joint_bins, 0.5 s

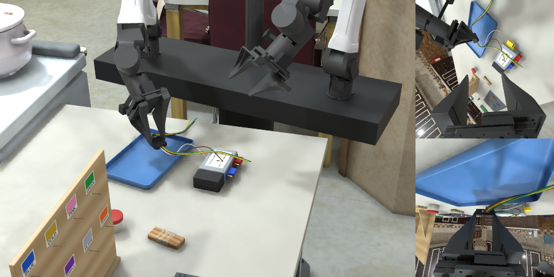R joints 27 27 111 -3 65 -22, 466 -26 58, 37 67 -64, -87 49 2, 32. L joints 9 -17 129 26 68 56, 359 152 197, 55 -47 -69, -39 59 -71, 65. Camera 1589 726 889, -75 -41 -53, -47 88 -2

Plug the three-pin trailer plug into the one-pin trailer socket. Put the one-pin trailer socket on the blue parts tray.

125 133 129 123 127 125 74 128 128 128 128 128 128 221
